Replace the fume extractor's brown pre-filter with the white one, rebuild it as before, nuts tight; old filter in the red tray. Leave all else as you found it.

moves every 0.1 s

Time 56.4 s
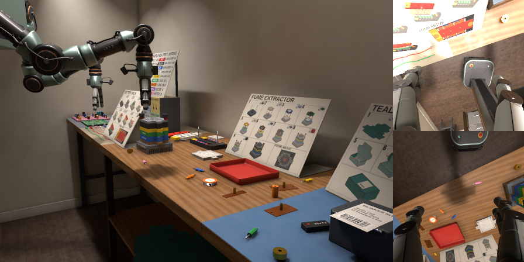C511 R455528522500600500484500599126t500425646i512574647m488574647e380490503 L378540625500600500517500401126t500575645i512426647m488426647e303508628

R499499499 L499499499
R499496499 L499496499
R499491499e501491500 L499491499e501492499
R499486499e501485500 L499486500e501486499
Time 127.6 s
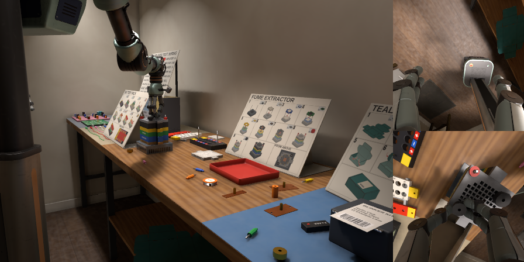C511 R453548612500600500459500409019t500481646i512518647m488517647e443487532 L311535567500600500599500487126t500575645i512426647m488426647e286504496

R500488499t500495500i500506500m500506500
R499481498500507500500t500502500i500498500m500499500
R497480497500524500500i500496500
R494484496500540500500
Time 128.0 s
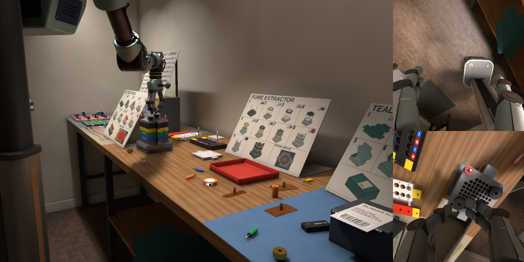C511 R452543612500600500447500415022t500480646i512519647m488519647e443487532 L311535567500600500599500487126t500575645i512426647m488426647e286504496

R492491495500552500500m500498500
R491497495500557500500
R490499495500560500500
R490499495500561500500
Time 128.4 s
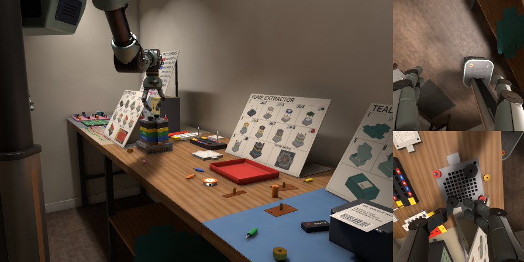C511 R448540610500600500403500477018t500482646i512517647m488518647e440489531 L311535567500600500599500487126t500575645i512426647m488426647e286504496

R491499495500561500500
R492499495500559500500
R491499495500559500500
R490499495500560500500
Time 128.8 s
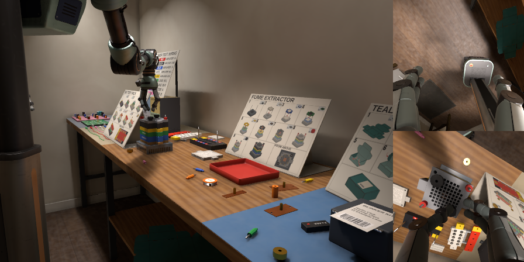C511 R445540608500600500419500559018t500482646i512517647m488518647e437490529 L311535567500600500599500487126t500575645i512426647m488426647e286504496

R491499495500560500500
R491500495500560500500
R491499495501561500500
R491499495501560500500
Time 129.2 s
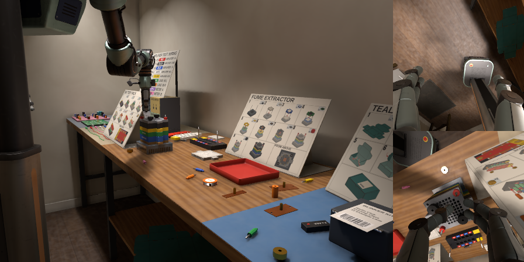C511 R441540607500600500492500600018t500482646i512517647m488518647e434492528 L311535567500600500599500487126t500575645i512426647m488426647e286504496

R491499495500559501500
R491499495500561501500
R491499495500560500500
R493499496500548500500
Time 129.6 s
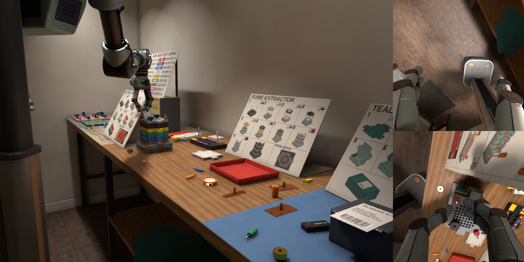C511 R437541605500600500570500571018t500482646i512517647m488518647e431493526 L311535567500600500599500487126t500575645i512426647m488426647e286504496

R496499497500527500500
hold
hold
hold
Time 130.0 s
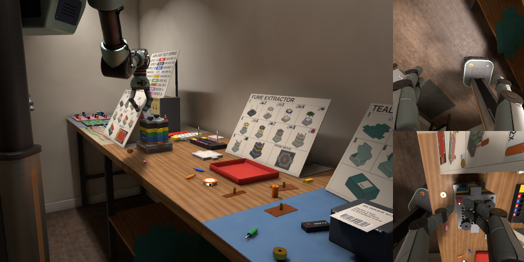C511 R436540605500600500585500553018t500482646i512517647m488518647e430493526 L311535567500600500599500487126t500575645i512426647m488426647e286504496

R501507499
R501515499
R501517499
R500514499
